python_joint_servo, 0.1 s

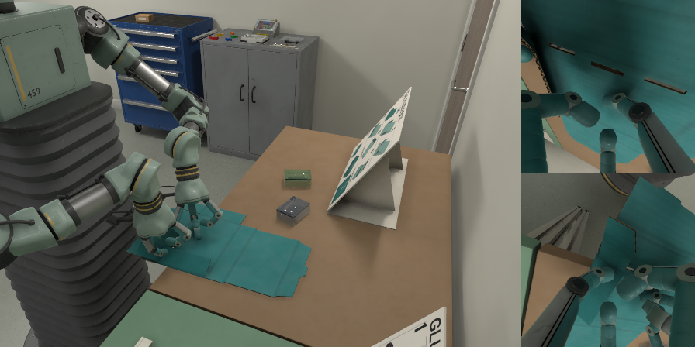R joints 49 27 -66 103 95 -112 16, 443 -88 32, 1 13 -99, 6 99 13, 10, tips 0 0 147, 17 9 108, -16 10 109. L joints 41 24 -66 104 64 -88 46, 480 12 15, 31 -33 -89, -60 66 -45, 10, tips 0 0 146, 16 -10 108, -16 -10 108. Torso joints 488. Base. Camera 926 -646 688, -32 79 -53, 92 38 1
right.servo_j([0.853, 0.476, -1.160, 1.804, 1.649, -1.962, 0.280])
right.gripper.move(0.010)
right.move_thumb(0.000, 0.000, 0.147)
right.move_index(0.017, 0.009, 0.108)
right.move_middle(-0.016, 0.010, 0.109)
left.servo_j([0.724, 0.413, -1.155, 1.816, 1.114, -1.539, 0.805])
left.gripper.move(0.010)
left.move_thumb(0.000, 0.000, 0.146)
left.move_index(0.016, -0.010, 0.108)
left.move_middle(-0.016, -0.010, 0.108)
torso.move(0.488)
base.move(0.000, 0.000, 0.000)

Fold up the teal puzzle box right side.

right.servo_j([0.839, 0.468, -1.158, 1.791, 1.632, -1.946, 0.266])
right.gripper.move(0.011)
right.move_thumb(0.000, 0.002, 0.146)
right.move_index(0.017, 0.009, 0.109)
right.move_middle(-0.017, 0.010, 0.109)
left.servo_j([0.715, 0.409, -1.162, 1.800, 1.115, -1.531, 0.796])
left.gripper.move(0.024)
left.move_thumb(0.000, 0.021, 0.155)
left.move_index(0.016, -0.010, 0.109)
left.move_middle(-0.017, -0.010, 0.109)
base.move(0.000, 0.000, -0.001)
